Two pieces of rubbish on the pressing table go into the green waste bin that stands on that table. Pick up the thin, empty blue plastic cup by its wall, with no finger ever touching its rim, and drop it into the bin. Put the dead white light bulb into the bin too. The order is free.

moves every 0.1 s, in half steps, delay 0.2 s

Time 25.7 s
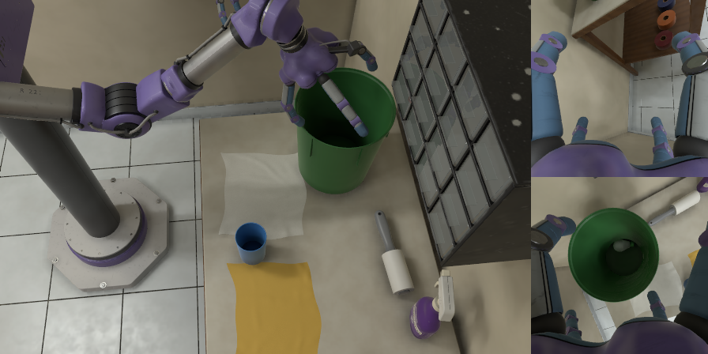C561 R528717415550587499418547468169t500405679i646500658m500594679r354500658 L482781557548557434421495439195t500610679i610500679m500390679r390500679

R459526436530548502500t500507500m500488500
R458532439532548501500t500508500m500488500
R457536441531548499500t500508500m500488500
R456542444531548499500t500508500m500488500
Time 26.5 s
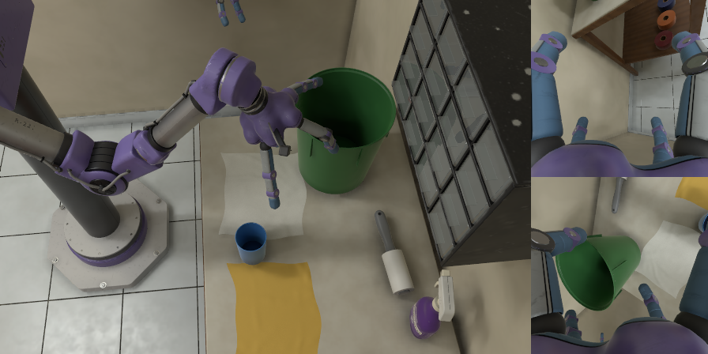C561 R509731390552586503425544550121t500424679i646500658m500564679r354500658 L482781557548557434421495439195t500610679i610500679m500390679r390500679

R447556456528548501500t500512500m500497500
R445556457526550502500t500512500m500498500
R443558458526550502500t500501499i499500501m500495499r500500501
R442558456525550500500t500503499i494500505m500491498r505500505
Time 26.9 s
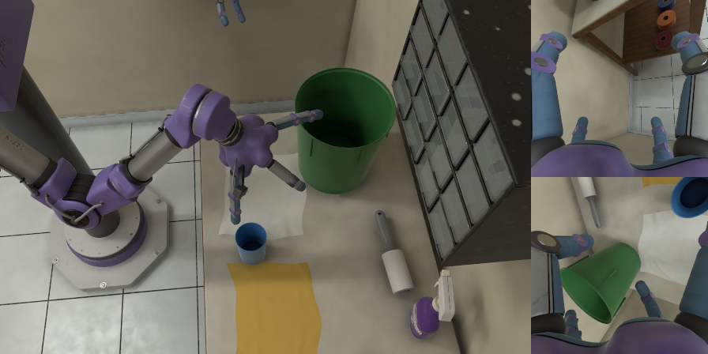C561 R498742380553585502450529581099t500438679i646500658m500557679r354500658 L482781557548557434421495439195t500610679i610500679m500390679r390500679

R442558456522550499500t500502500i500501500m500498500r501500500
R442558459521550498500t500507500i498500502m500496500r502500501
R442556459520550496500t500503501i503500497m500505501r496500496
R448550462516544496500r497500497
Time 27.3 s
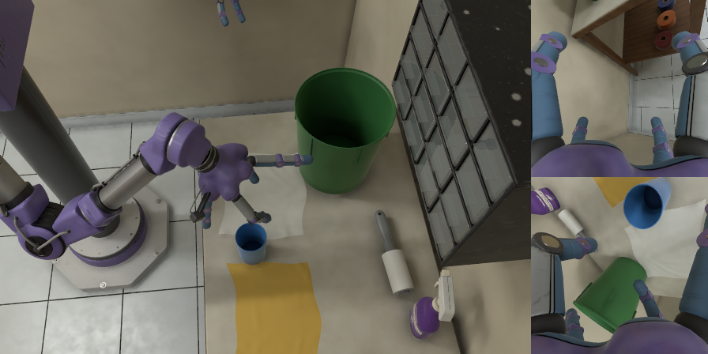C561 R485754370554584497485513598089t500442678i644500660m500551678r358500661 L482781557548557434421495439195t500610679i610500679m500390679r390500679

R456542469514538497500r497500497
R470530478510526497500r497500497
R481518485505516497500r494500494
R492508493
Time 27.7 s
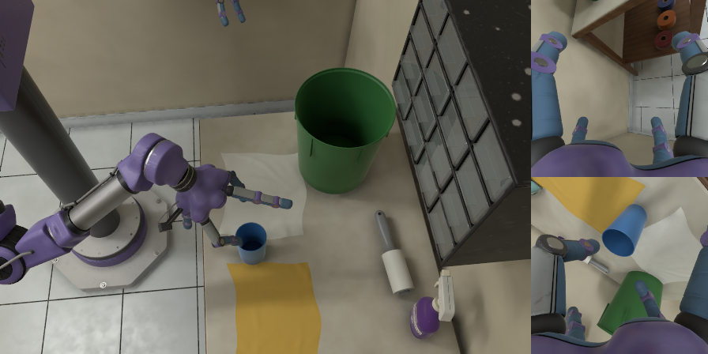C561 R475764363555583489517501599091t500445679i645500658m500555679r361500664 L482781557548557434421495439195t500610679i610500679m500390679r390500679

R496502497
hold
hold
R508508498499502503500
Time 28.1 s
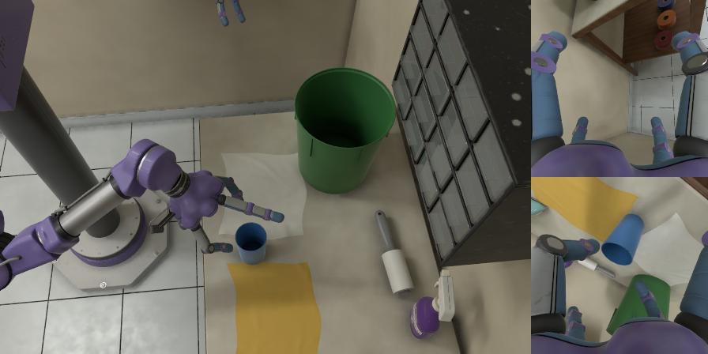C561 R473766361555583488521500598091t500445679i646500657m500555679r360500663 L482781557548557434421495439195t500610679i610500679m500390679r390500679

R517518493501502506500
R529534491502500508500
R539546488502500508500
R541556492502500508500
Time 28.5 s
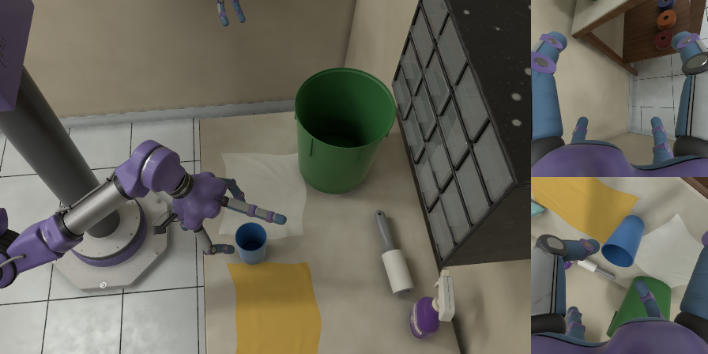C561 R475769360553584488522500598091t500445679i646500657m500555679r360500663 L482781557548557434421495439195t500610679i610500679m500390679r390500679

R537556494
R528548497501500502500
R520540499
R515526499
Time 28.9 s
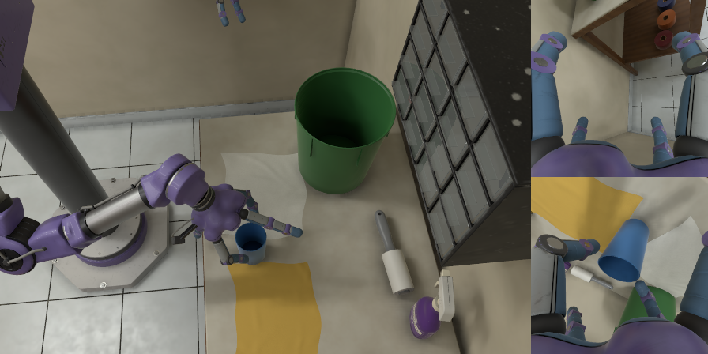C561 R483780359548587490522500598091t500445679i646500657m500555679r360500663 L482781557548558434421495439195t500610679i610500679m500390679r390500679

R509516500
hold
R500504500
hold
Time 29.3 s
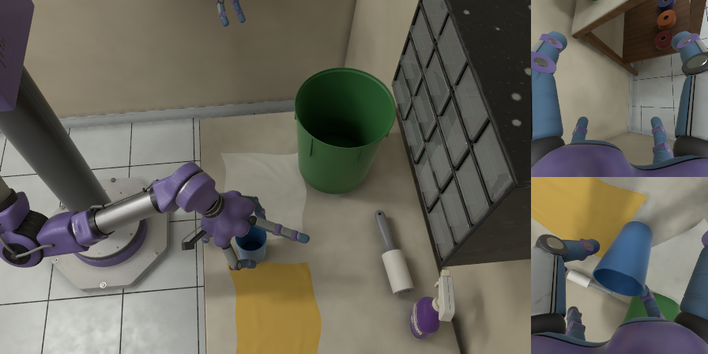C561 R486785358548587490522500598091t500445679i646500657m500555679r360500663 L482781557548557434421495439195t500610679i610500679m500390679r390500679

hold
Rt500506500m500495500
hold
Rt500506500m500495500
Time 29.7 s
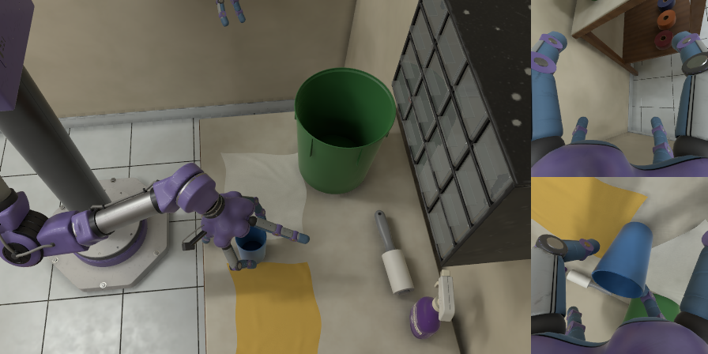C561 R486786358548587490522500598089t500446679i646500657m500555679r360500663 L482781557548557434421495439195t500610679i610500679m500390679r390500679

Rt500506500m500495500
Rt500506500m500495500
Rt500506500m500495500
Rt500506500m500495500
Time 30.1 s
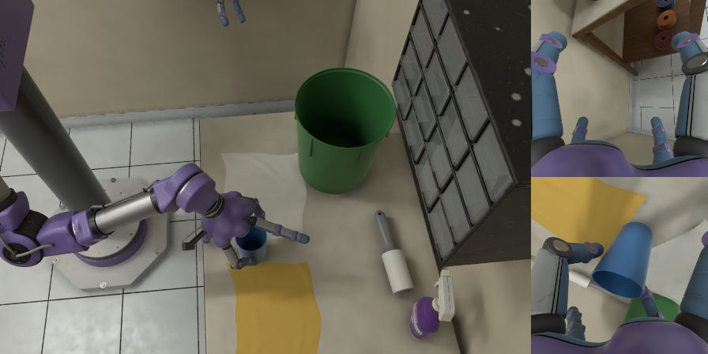C561 R486786358548587490522500598074t500455679i646500657m500548679r360500663 L482781557548557434421495439195t500610679i610500679m500390679r390500679

Rt500506500m500495500
Rt500506500m500495500
Rt500501500m500499500
Rt500503498i498500502m500496498r495500496
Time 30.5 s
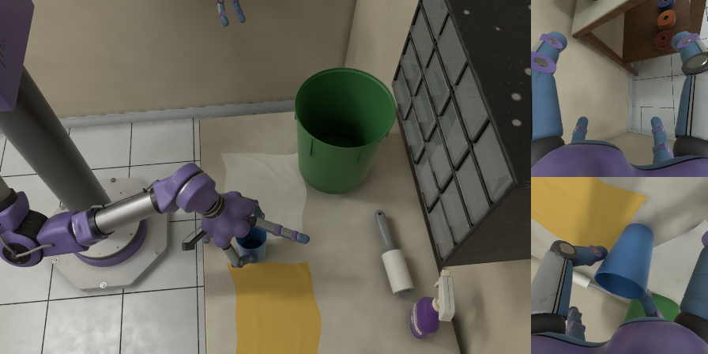C561 R486786358548587489522500598063t500461680i646500657m500543679r360500663 L482781557548557434421495439195t500610679i610500679m500390679r390500679

Ri496500504m500495498r498500498
Rt500505498i494500505m500494498r500499500
Rt500504499i492500506m500495499r502500502
Ri492500506
Ri494500505r501500500
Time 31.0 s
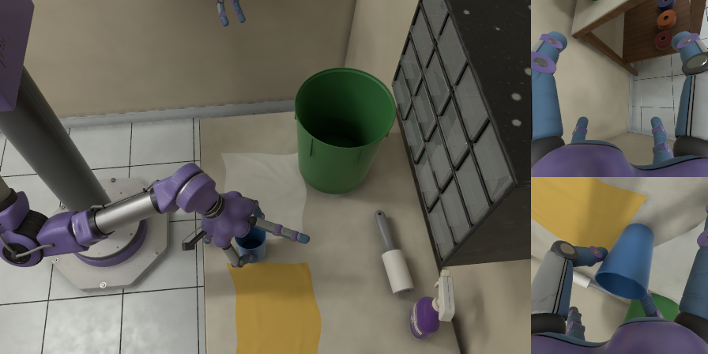C561 R486786358548587490522500598061t500462678i641500662m500542678r361500664 L482781557548557434421495439195t500610679i610500679m500390679r390500679

Ri495500504
R500496500r502500501
R500484500r505500504
R498468501
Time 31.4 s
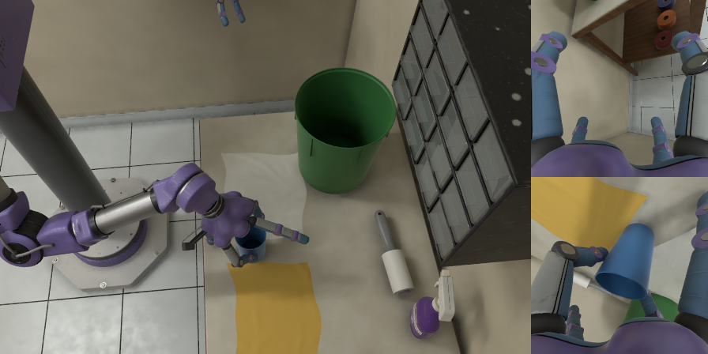C561 R486786358548587490522500598061t500462679i634500667m500542679r363500665 L482781557548557434421495439195t500610679i610500679m500390679r390500679

R500442504503498496500
R504416507504496495500i499500501r501500500
R509402513507492492500
R517396518508488489500
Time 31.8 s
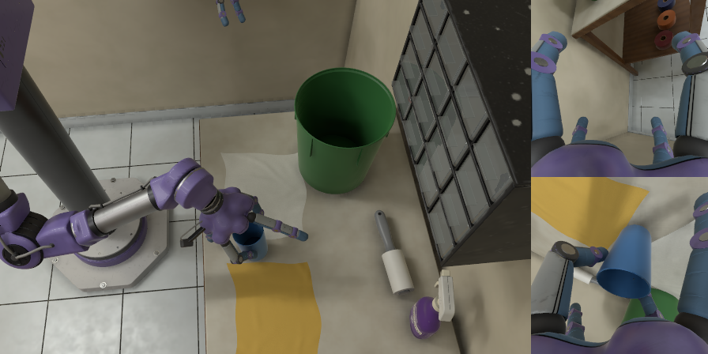C561 R486776359550586491521498598060t500462679i633500668m500542679r367500668 L482781557548557434421495439195t500610679i610500679m500390679r390500679

R520396525508484489500i500500499r501500500
R527398533507484487500
R531402538504484486500
R536406542500484487500
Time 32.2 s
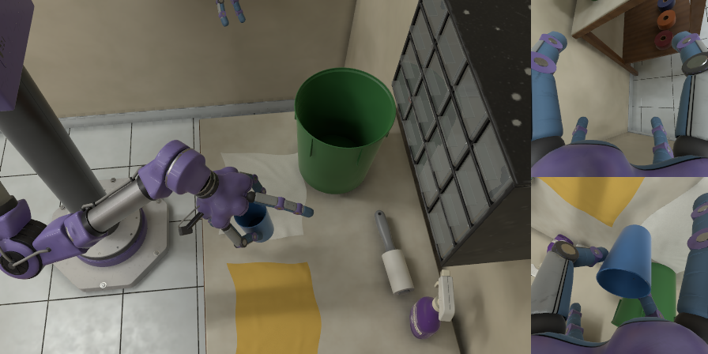C561 R490754364557582500511492599060t500462679i631500669m500542679r368500668 L482781557548557434421495439195t500610679i610500679m500390679r390500679

R539410547495484487500
R542412553492486489500
R544416556490490490500
R546422561491492491500
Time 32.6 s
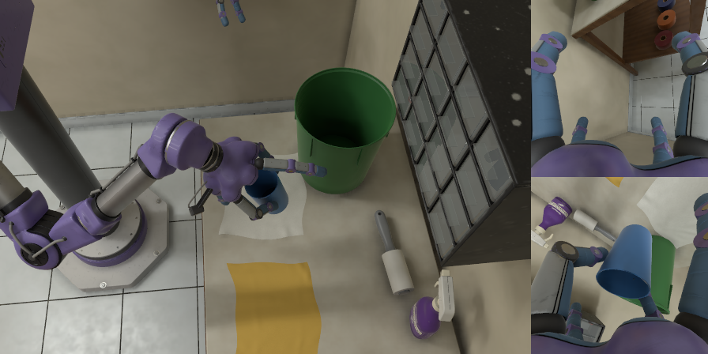C561 R498734374564577506499493600060t500462679i632500668m500542679r369500668 L482781557548558434421495439195t500610679i610500679m500390679r390500679

R549428567493494490500
R552434572494498492500
R553444578496500493500
R556454583498500492500
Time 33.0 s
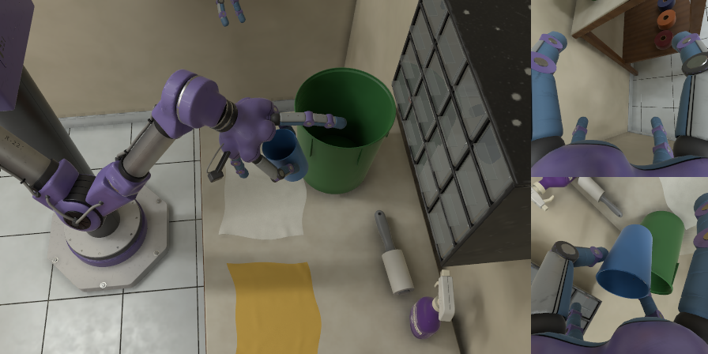C561 R509717387568573506493499600060t500462679i632500668m500542679r369500668 L482781557548558434421495439195t500610679i610500679m500390679r390500679

R559464584500502491500
R562470587502504490500
R566480585503504489500
R566486580504504486500
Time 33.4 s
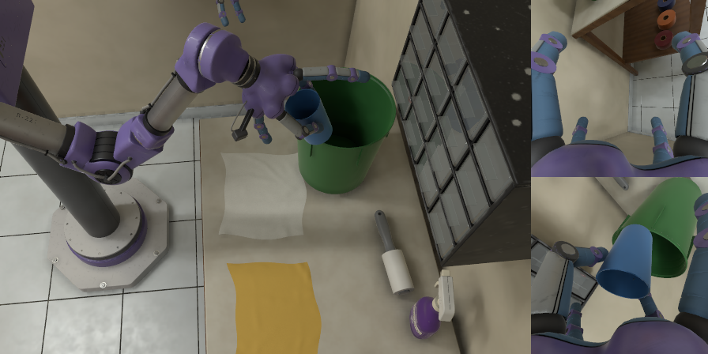C561 R521708405571570505493501600060t500462679i632500668m500542679r369500668 L482781557548558434421495439195t500610679i610500679m500390679r390500679

R560494570501504486500
R552498558499504485500
R540502540500502487500
R525504525500502491500
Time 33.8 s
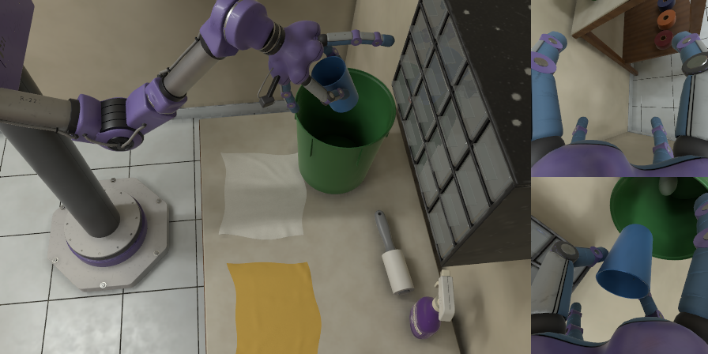C561 R535704421577564504495500600060t500462679i632500668m500542679r369500668 L482781557548558434421495439195t500610679i610500679m500390679r390500679

R512504510
R504502503501500497500
hold
hold
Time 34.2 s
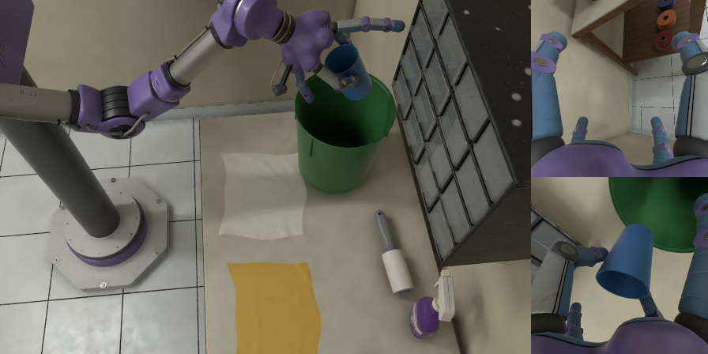C561 R540704426580560503496501600060t500462679i632500668m500542679r369500668 L482781557548557434421495439195t500610679i610500679m500390679r390500679

hold
hold
Rt500501500m500497499
Rt500499500m500499500
Rt500498500m500502500
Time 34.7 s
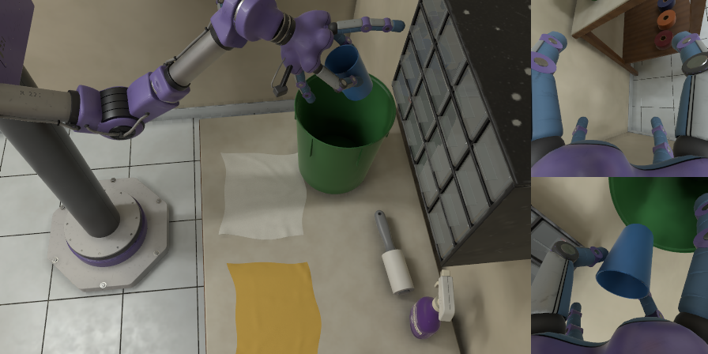C561 R540704426580559503496500600060t500462679i632500668m500542679r369500668 L482781557548557434421495439195t500610679i610500679m500390679r390500679

Rt500496500m500505500
Rt500485500i507500496m500513500r493500495
Ri509500494m500510500r491500494
Ri510500493r489500492
